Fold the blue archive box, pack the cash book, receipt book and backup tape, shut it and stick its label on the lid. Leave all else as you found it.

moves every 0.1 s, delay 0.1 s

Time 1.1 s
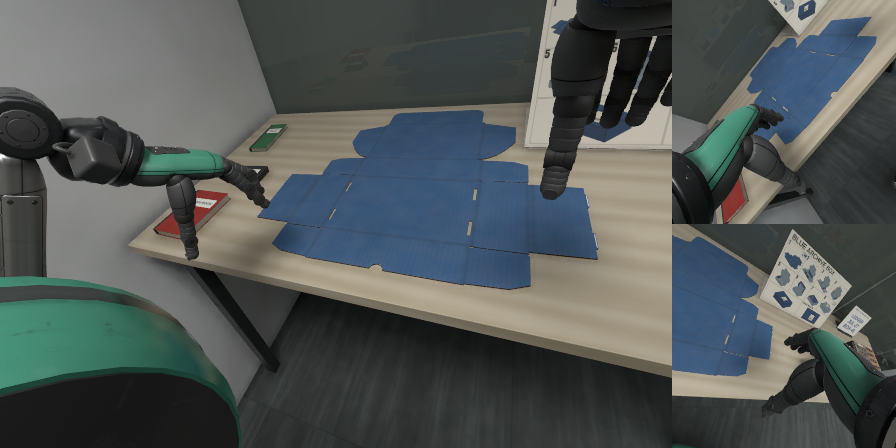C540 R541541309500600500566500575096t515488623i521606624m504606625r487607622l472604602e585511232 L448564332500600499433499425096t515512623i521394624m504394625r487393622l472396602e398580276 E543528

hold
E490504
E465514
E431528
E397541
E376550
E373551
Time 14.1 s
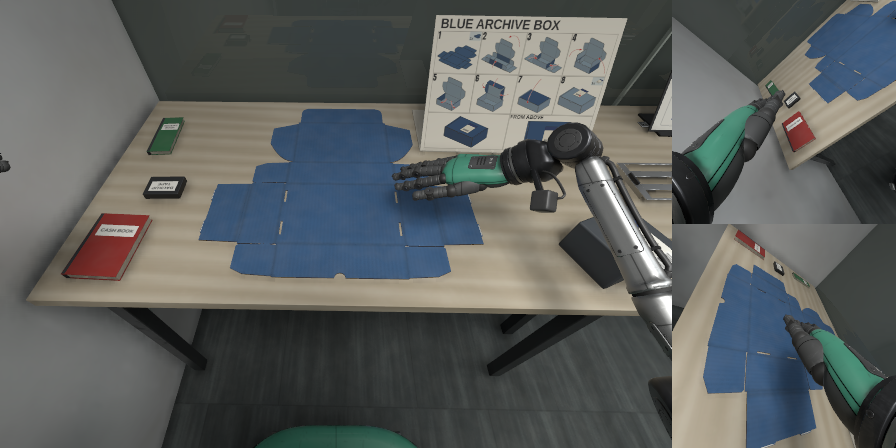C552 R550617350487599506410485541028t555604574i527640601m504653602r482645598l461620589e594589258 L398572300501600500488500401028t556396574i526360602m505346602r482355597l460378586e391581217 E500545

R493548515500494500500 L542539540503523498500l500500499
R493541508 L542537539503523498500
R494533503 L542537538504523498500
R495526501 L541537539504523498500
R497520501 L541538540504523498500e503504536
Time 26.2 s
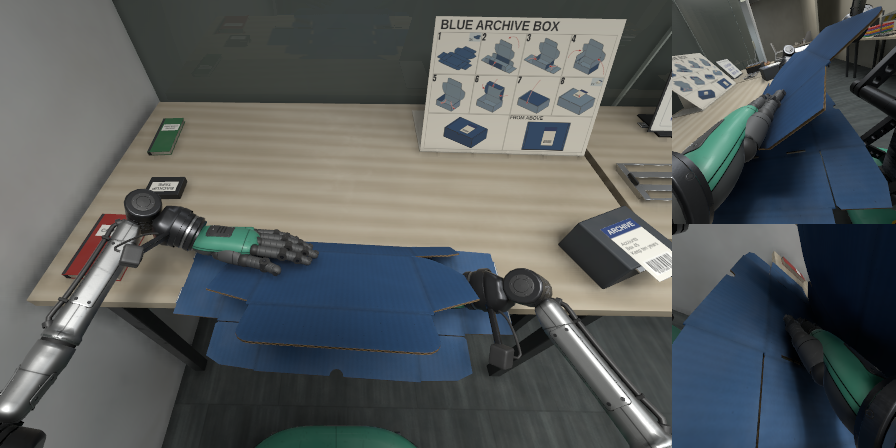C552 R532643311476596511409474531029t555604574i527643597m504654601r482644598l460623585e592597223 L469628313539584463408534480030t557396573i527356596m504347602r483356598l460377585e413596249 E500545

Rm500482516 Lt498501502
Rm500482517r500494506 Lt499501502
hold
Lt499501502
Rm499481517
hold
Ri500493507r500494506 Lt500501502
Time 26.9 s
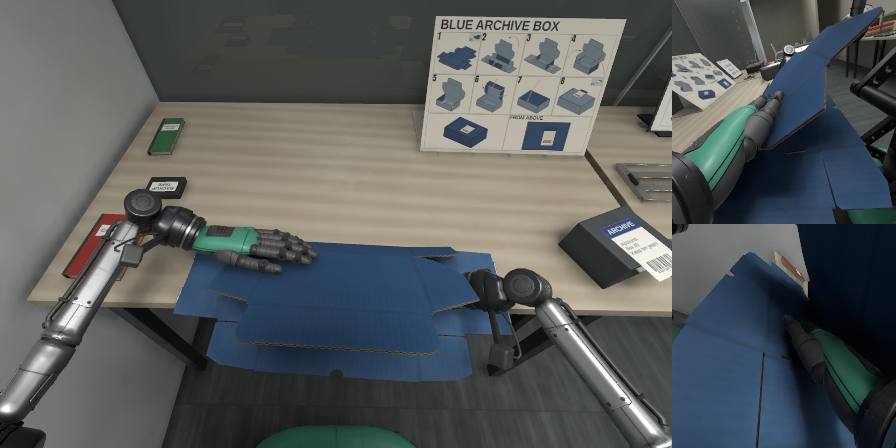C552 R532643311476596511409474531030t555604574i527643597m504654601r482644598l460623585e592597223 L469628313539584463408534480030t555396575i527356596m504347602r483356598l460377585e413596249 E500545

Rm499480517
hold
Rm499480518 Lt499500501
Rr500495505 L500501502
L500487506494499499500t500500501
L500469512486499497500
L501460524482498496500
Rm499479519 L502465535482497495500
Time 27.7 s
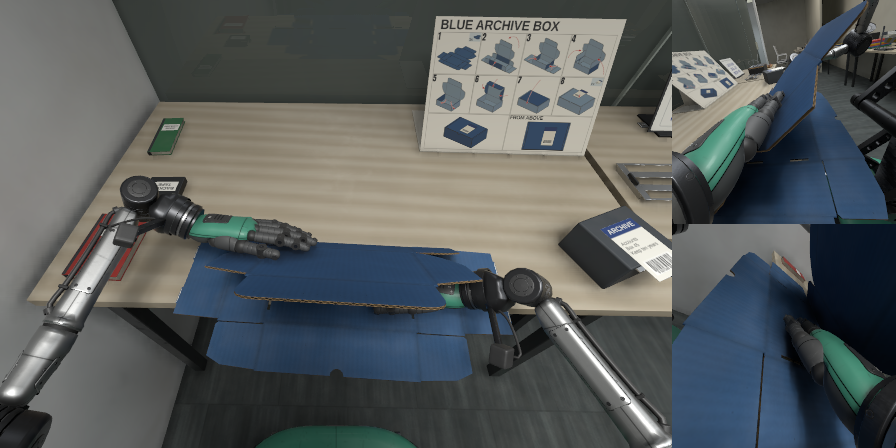C552 R532643311476597510409474531030t555604574i527643597m504654601r482644598l460623585e593597223 L469620316542578454409534475030t555396575i527356596m504347602r483356598l460377585e413595252 E500545

L503477544486495495500
Rr500496505 L504489549491494495500
Ri500494507 L502502551497493496500
L499512552503492497500t500501500
Rr500496504 L489521549510491499500t500500499
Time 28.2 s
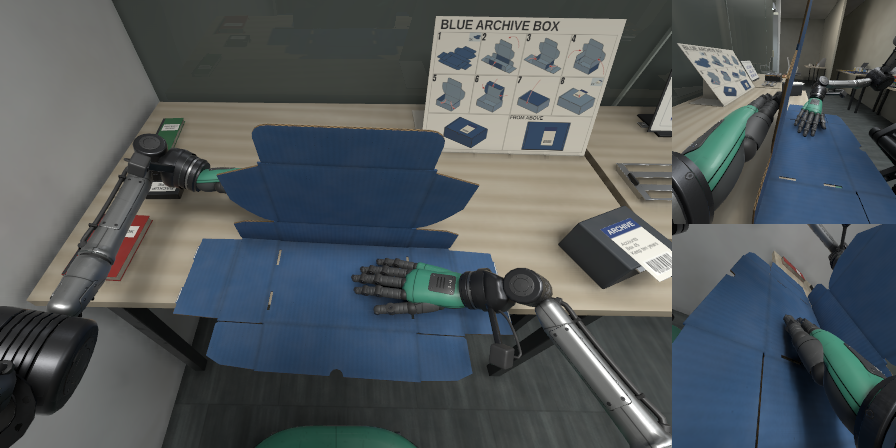C552 R532643311476597510409474531030t555604574i527644597m504654601r482645598l460623585e592597223 L470612337553565446415536461030t555397575i527356596m504347602r483356598l460377585e421587273 E500545

Ri500494506m499478519 L479527546515491500500
Ri500493507 L470527538519492503500t499499499
L466522529521494505500t498498500
Ri500494506m499477519 L462516519523496508500t500499500
L461510511525498510500t499500500
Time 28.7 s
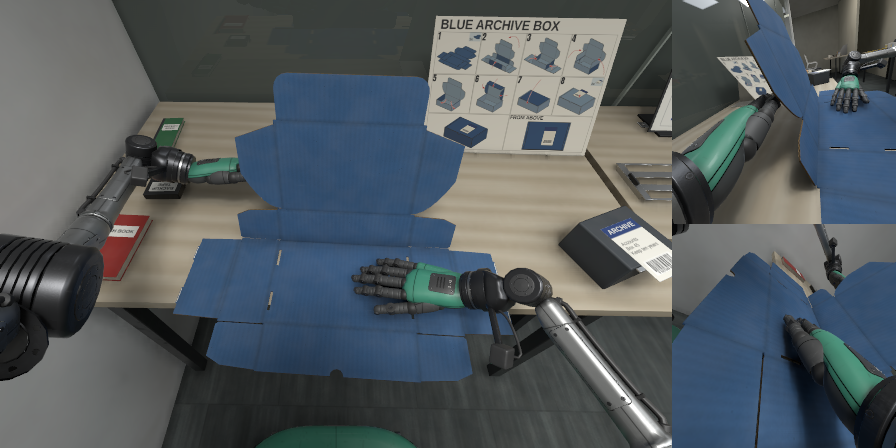C552 R532643311476597510409474531030t555604574i527643597m504654601r482644598l460623585e593597223 L458624356556578472419544462029t555396574i527356596m504347602r483356598l460377585e425573287 E500545

L460507506525500512500t501500500
L461505504525500513500
Rr500497503 L461505504525500512500
Rm500477519 L461506503525501512500e475510474
Rm500477520 L461506504525501512500e477507476
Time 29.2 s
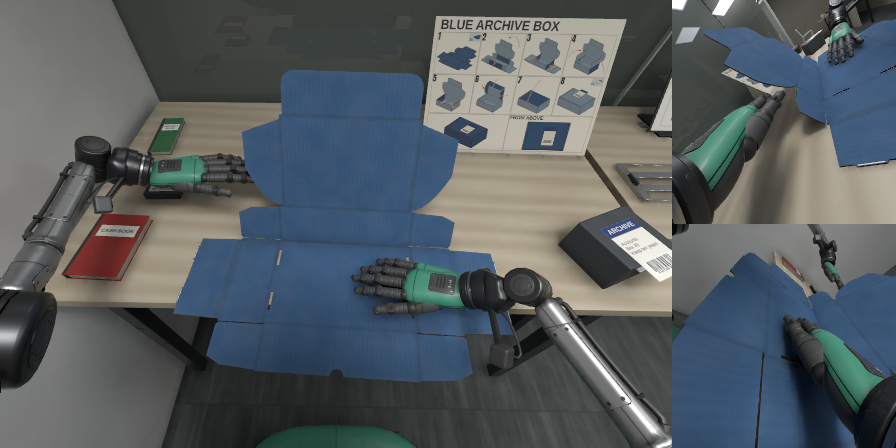C552 R532643311476597510409474531029t555604574i527643597m504654601r482644598l460623585e593597223 L437627361538592511410540480030t556396574i527356596m504347602r483356598l460377585e414579276 E500545

L461506504524500512500
Rm499476520 L472504503517500508500
L487503502508500504500
L498501502
Ri500495506
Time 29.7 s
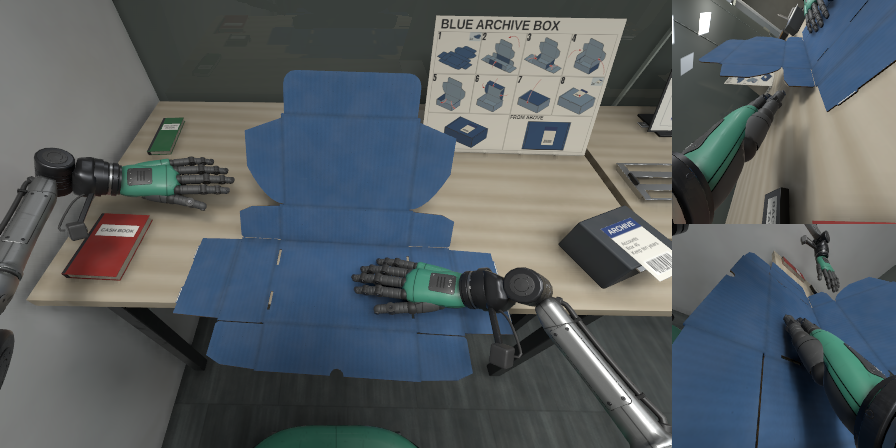C552 R532643311476597510409474531030t555604574i527643597m504654601r482644598l460623585e593597223 L423629363525589537405531491030t556396574i527356596m504347602r483356598l460377585e406582267 E500545

hold
Rm499475521
Ri500495505r500498503
Ri500494506 L501502502
Ri500495505
Rr499498502 L501502502
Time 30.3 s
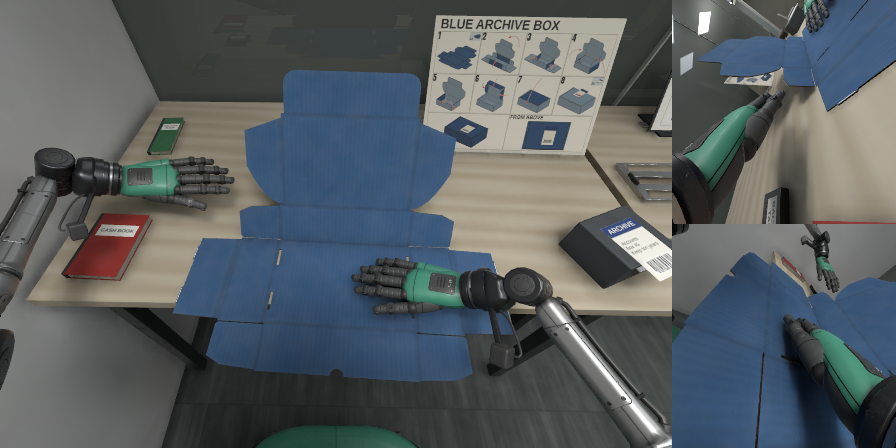C552 R532643311476597510409474531030t555604574i527643597m504654601r482645598l460623585e593597223 L423629363525589537405531491030t556396574i527356596m504347602r483356598l460377585e406582267 E500545

Rm500474521
hold
Rr500498502
Rr500497502 L505502504501499499500
Rm499473521 L520505514502496497500
L536507522504493496500
Rm500473521r500498502 L546506523505493495500
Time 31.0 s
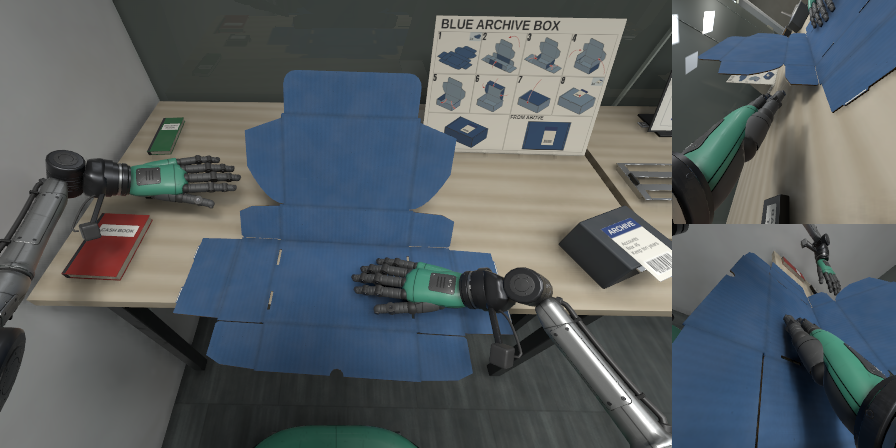C552 R532643311476597510409474531029t555604574i527643597m504654601r482644597l460623585e593597223 L429630366526588539406533488030t556396574i527356596m504347602r483356598l460377585e408583268 E500545

Rm500473522r500499502 L548504519506495495500
L550502512506498495500
L551500507505501495500
Rr500498503 L549497503503503495500
L543496500499503495500
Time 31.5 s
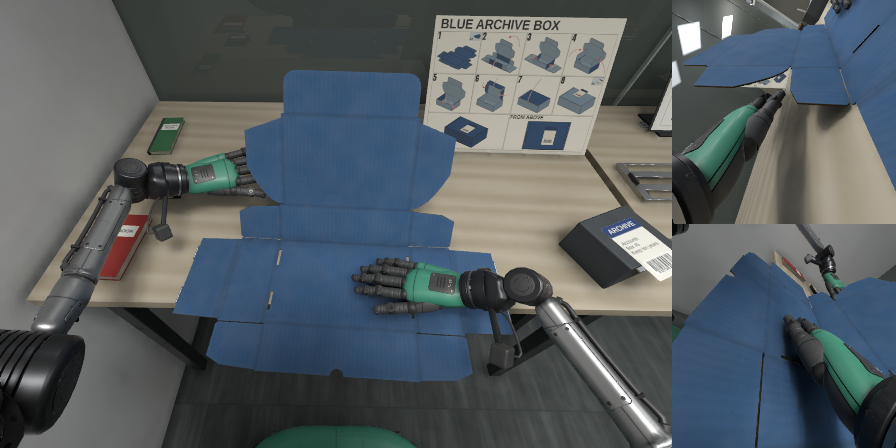C552 R532643311476597510409474531030t555604574i527643597m504654601r482645597l460623585e593597223 L453631373531582548410542487030t556396574i527356596m504347602r483356598l460377585e419589269 E500545

L531493494491504495500
Rr500499502 L521491489482504494500
L512488486476505494500
Rr500498502 L508488483473505494500
Ri499495505r500497503 L506488482472505494500
